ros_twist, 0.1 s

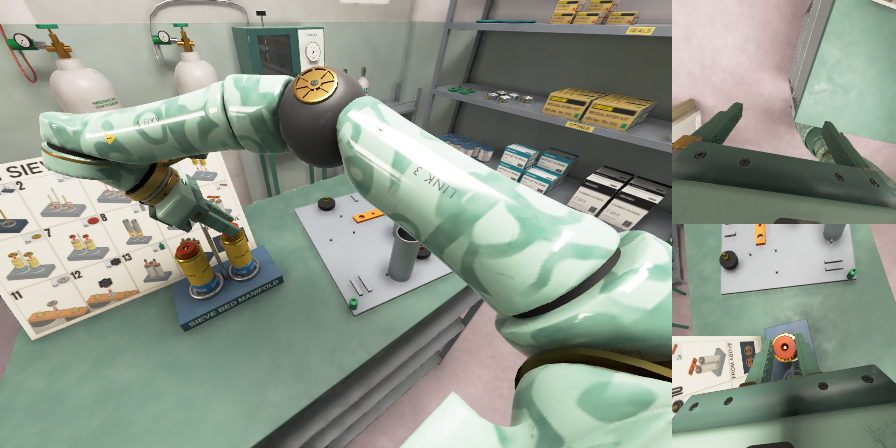R 562 -77 166, -1 -54 -84, -100 2 0, 30. L 409 407 232, 0 0 -100, 0 -100 0, 110. Base. Head -34 40. Camera 162 -48 460, 63 -43 -65, -56 -83 0

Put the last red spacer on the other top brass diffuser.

right_twist: {linear: {x: -0.001, y: 0.001, z: -0.029}, angular: {x: 0.00, y: 0.00, z: 0.00}}
right_gripper: {position: 0.000}
left_twist: {linear: {x: 0.000, y: 0.000, z: 0.000}, angular: {x: 0.00, y: 0.00, z: 0.00}}
left_gripper: {position: 0.110}
cmd_vel: {linear: {x: 0.000, y: 0.000}, angular: {z: 0.00}}
head: {pan: 0.00, tilt: 0.00}
